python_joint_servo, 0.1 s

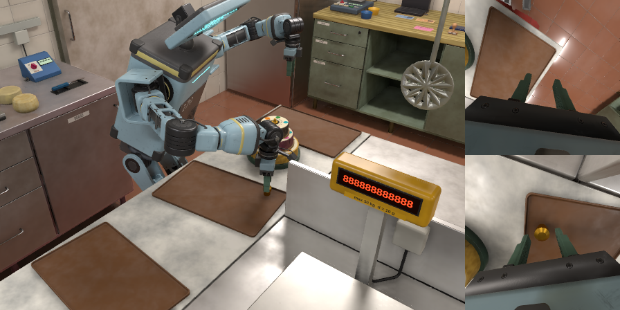R joints 116 48 -104 98 91 -79 -141, 514 -272 52, 0 0 -100, 18 -98 0, 50. L joints 120 71 -79 111 99 -106 41, 425 384 212, 0 0 -100, 1 100 0, 44. Torso joints 449. Base. Camera 847 -1522 1003, -29 79 -54, 94 34 -1
right.servo_j([2.022, 0.840, -1.809, 1.706, 1.595, -1.385, -2.462])
right.gripper.move(0.050)
left.servo_j([2.090, 1.235, -1.386, 1.932, 1.732, -1.851, 0.712])
left.gripper.move(0.044)
torso.move(0.449)
base.move(0.000, 0.000, 0.000)

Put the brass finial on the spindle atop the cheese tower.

right.servo_j([1.990, 0.837, -1.815, 1.701, 1.569, -1.356, -2.459])
